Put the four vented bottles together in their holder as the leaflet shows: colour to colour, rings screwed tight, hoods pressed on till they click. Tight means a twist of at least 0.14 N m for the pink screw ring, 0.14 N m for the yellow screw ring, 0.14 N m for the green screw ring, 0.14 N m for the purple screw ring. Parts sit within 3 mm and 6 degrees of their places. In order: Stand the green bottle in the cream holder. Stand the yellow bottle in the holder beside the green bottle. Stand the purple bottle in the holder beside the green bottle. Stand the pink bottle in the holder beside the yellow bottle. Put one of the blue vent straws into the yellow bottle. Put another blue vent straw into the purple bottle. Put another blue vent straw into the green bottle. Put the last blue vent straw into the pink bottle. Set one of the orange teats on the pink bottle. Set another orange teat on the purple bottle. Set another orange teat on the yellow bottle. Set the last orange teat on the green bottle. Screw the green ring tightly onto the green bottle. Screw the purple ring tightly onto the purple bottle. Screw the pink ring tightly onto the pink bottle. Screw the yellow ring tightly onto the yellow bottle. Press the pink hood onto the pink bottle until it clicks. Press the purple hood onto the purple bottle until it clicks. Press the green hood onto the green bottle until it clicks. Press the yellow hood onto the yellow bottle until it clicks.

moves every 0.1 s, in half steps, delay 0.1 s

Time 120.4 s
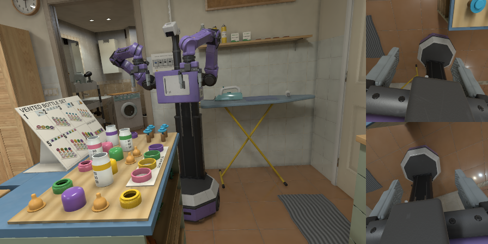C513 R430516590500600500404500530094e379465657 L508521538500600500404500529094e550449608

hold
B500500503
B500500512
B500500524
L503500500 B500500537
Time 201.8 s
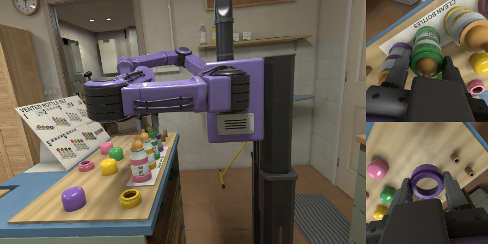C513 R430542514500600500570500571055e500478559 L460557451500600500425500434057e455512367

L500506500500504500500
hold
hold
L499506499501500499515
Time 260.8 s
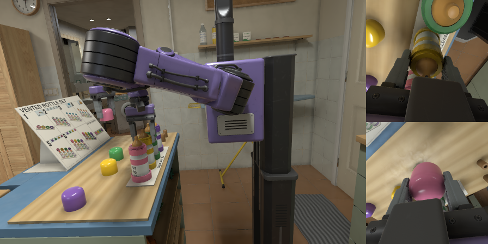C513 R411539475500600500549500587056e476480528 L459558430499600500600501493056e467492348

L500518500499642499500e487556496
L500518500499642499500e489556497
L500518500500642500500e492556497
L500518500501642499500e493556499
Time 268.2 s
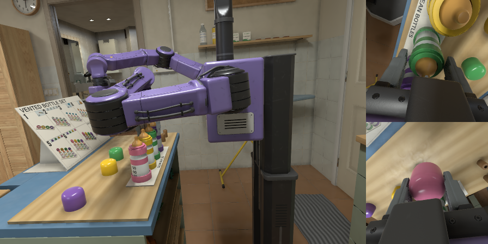C513 R411540475500600500549500587056e476479528 L460558451500600500401500485066e455518368

L499438496
L499416487500498500500
L496408467500490500500e512430472
L496422448500480500500e520440452
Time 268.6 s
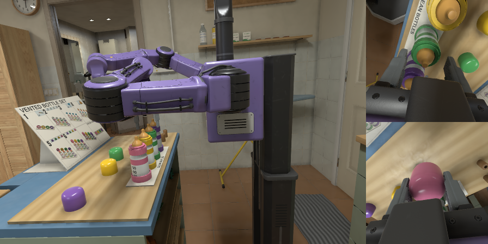C513 R411540475500600500549500587056e476479528 L460547449500600500401500484066e455511367

L495450426500464500500e529460430
L492474415500448500500e537470415
L488494408499428499500e545476411
L484502407499410499500e552480410
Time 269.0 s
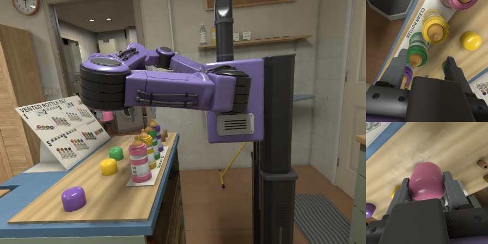C513 R411540475500600500549500587056e476480528 L458539435500600501410500457066e462501353

L478504406499400499500e557478416
L474506408499396499500e560486418
L464504409499396499500e560488427
R501500499 L457506413499396499505e553496442
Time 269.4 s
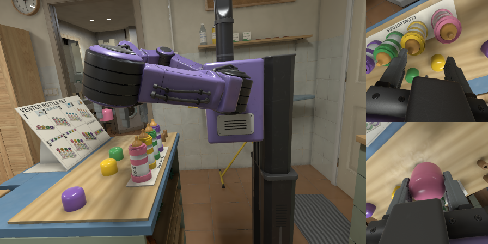C513 R411540475500600500549500587056e476480528 L454539421500600501445501417066e469499341

R507500490 L451512427497396500500e541498456
R516498476 L450522443497396500500
R534496452 L449528454497396500500
R550496431 L451530459499396501500
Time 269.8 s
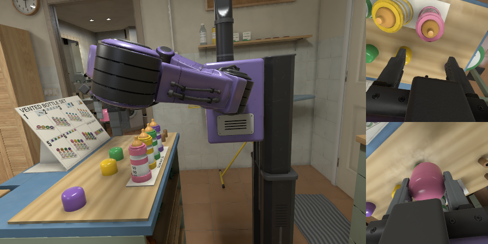C513 R413539472500600500550500587056e476479527 L445542408501600500513500401071e478498331

R564494411 L452530457499396501500
R573494400 L454530459500396500500e513504487
R576494395 L452530457500398500500e509506492
R576496395 L451530459500398500500e506506494
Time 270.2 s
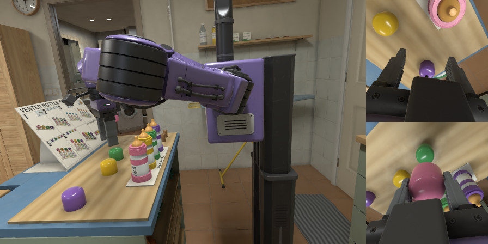C513 R425538455500600501550500587056e476477521 L436548400501600500569500428071e480498329

R574494396 L451530459499398501500e506504494
R574494396 L451528459499396501500e504502496
R576492395 L454530459499396501500e503502497
R576494395 L454530459499396501500e501500499
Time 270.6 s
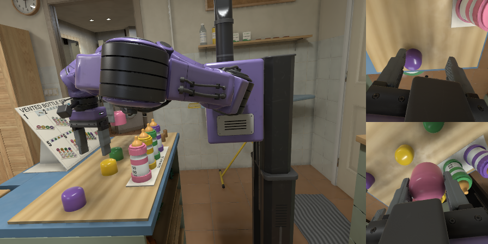C513 R436538439500600501550499587056e476475514 L428552394501600500597499475071e481499329

R574494396 L459530459499398501500e503500497
R576496397 L465528459500398500500e504500496
R570500403 L469528460500396500500e506502494
R566506413 L472530460500398500500
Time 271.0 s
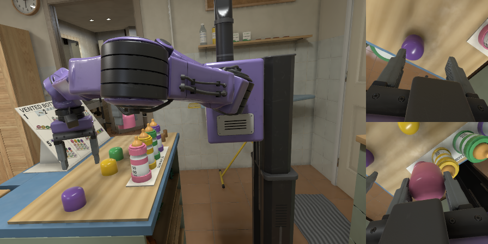C513 R449537420500600501550499587056e476474501 L421558387501600500593499537071e481499329

R546514438 L475534466499406501500
R527520462 L478536472499418501500
R510516485 L482538481499438501500
L489536489500458500500
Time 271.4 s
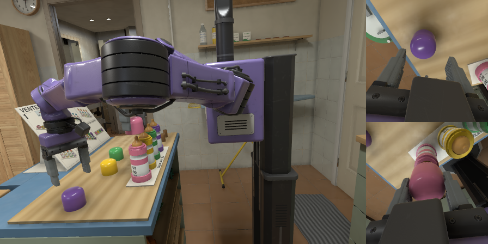C513 R457539410500600501550499587056e477476491 L417564381500600500559500581071e481499328

L496526496500478500500
hold
hold
hold
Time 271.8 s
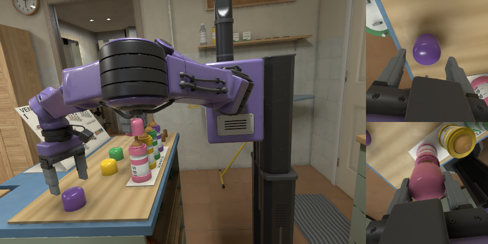C513 R457540409500600500549500587056e477476490 L416568380501600500547500588071e481499329

hold
R500508503
R499518504
R500536503
R499546501
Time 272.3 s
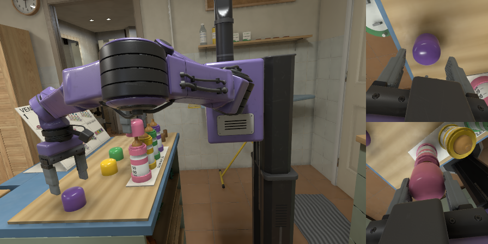C513 R457541410500600500550500587056e476477491 L416568380500600500547500588071e481499329

R500546500
R500536500 L500502500
R500528500 L501510499
R501526501 L501522499501500501500
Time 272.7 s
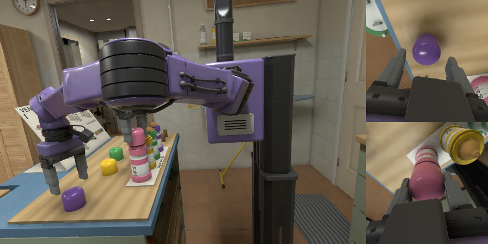C513 R457548410500600500550500587056e474480491 L416568380500600500547500588071e481499329

R501524501 L503542500
R500522500 L500556500e496522499
R499524501500498500500 L500556500e494522500
R499524501 L497544500e493522501
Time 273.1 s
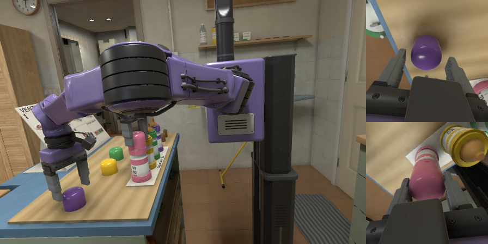C513 R457551410500600500550500587056e474481491 L417574380500600500547500588071e480501328

L496524499
hold
hold
L497502500500500500460
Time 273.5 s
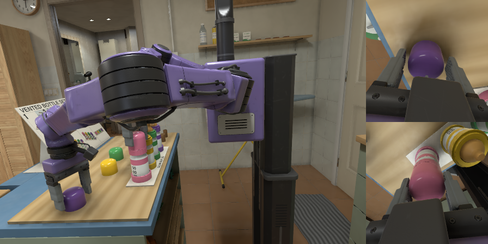C513 R457551410499600499549501587056e474481491 L416579380500600500547500588071e480504329

L497502500500502500460
L497502500500502500460
L499502499500500500490
R499522501 L497498500500500500490
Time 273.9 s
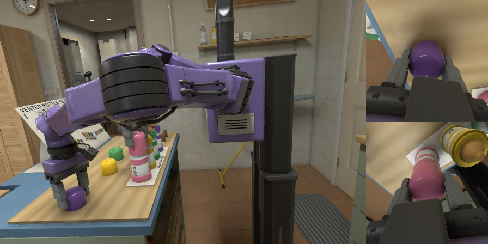C513 R457551410499600499549501587056e474481491 L416579380499600500548500588057e480504328

R499514501 L497486500500500500490
R499502501 L497468500
R499490501 L497434500
R499478501 L499404501500498497500
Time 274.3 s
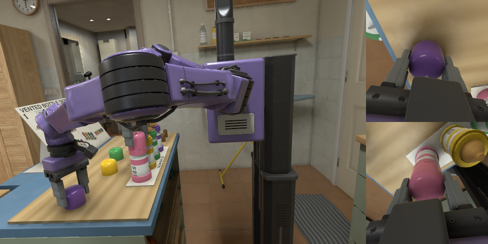C513 R457551410500600500549501587056e474481491 L416577380499600500548500588057e480503328

R500476500 L501376504
L504366507499496499500e510456504
L507368513500494500500e508456509
L508382520500490500500e504458513
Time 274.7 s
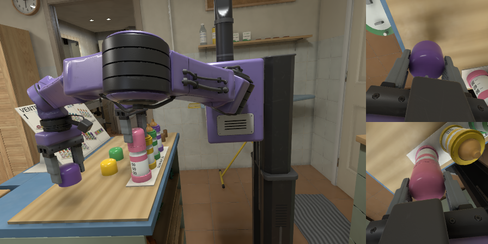C513 R457548410500600500549500587056e474480491 L416558380500600500547500589057e482496328

L508410523499490499500
L510440521499490499500
L506470514
L503488506
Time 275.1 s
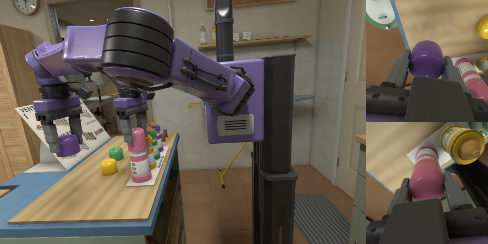C513 R457548410500600500549500587056e474480491 L418541384500600500541500591057e483490330

hold
L500500500
hold
hold
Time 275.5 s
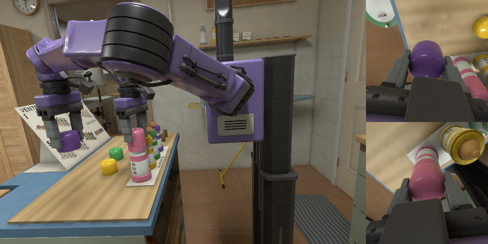C513 R457548410500600500549500587056e474480491 L418539384500600500540500592057e483489331

R501508501
R500516500
R500522500
R500520500500500500514
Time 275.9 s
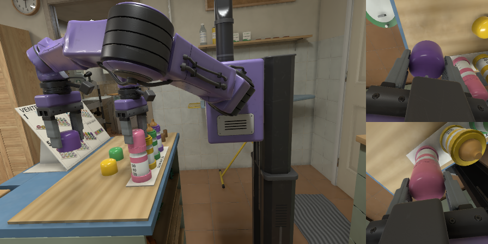C513 R457549410500600500549500587056e474480491 L418539384500600500540500592057e483489331

R501514501500500500511
hold
hold
R500498500
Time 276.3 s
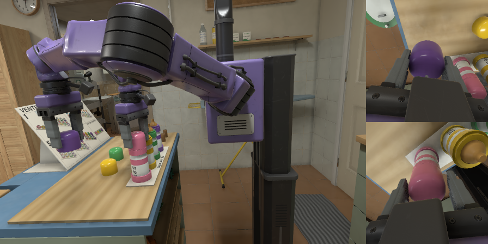C513 R457552410500600500549500587067e473482491 L418539384500600500540500592057e483489331

R500486500
R499468501
R499436504
R501408510500502500500
R501392524
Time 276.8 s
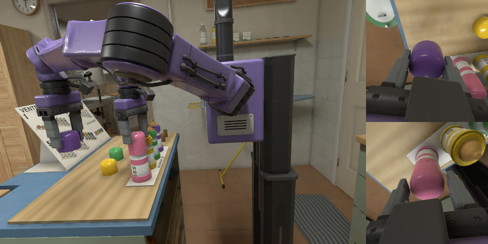C513 R457547410500600500549500587067e474480491 L418539384500600500540500592057e483489331

R501396541500504500500e527446538
R501428569500508500500
R501464592500510500500 L501500504
R502494616500512500500 L506500514
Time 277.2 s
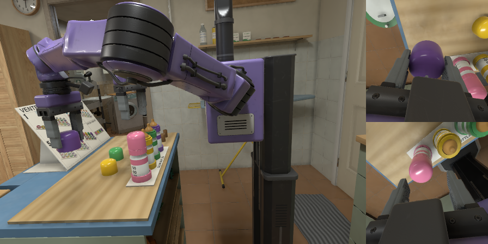C513 R457529416500600500551501586067e479471497 L418539384500600500540500592057e483489331

R502506627501512499504 L512498530
R502510636501514499500 L528496557
R503512637501514499509 L542494582e486482523
R505512639501514499500 L553494605e479476532
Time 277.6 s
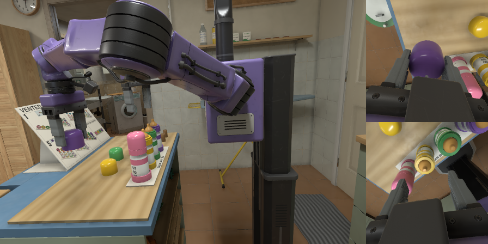C513 R458529437500600499557501582071e480469518 L420539389500600500540500592057e482487332

R505512639501512499510 L558494616e474472542
R503512637501512499500 L561494622501500499500e473466549
R503512637503514500504 L561496622e471464559
R503512637503514500500 L560494621e470462566
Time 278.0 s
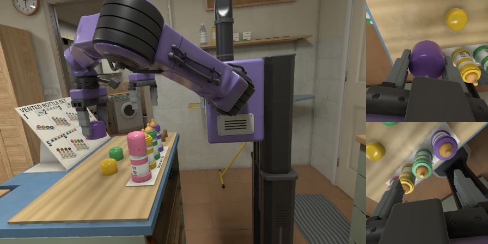C513 R458531461500600499563501578090e488472540 L430538408500600499540501592057e478482339

R503510637503514500500 L558494622e470462575
R502512636501514499500 L558494622e472464580
R502512636501514499500 L560494624e475466586
R503512637501512499500 L561494622e479468593
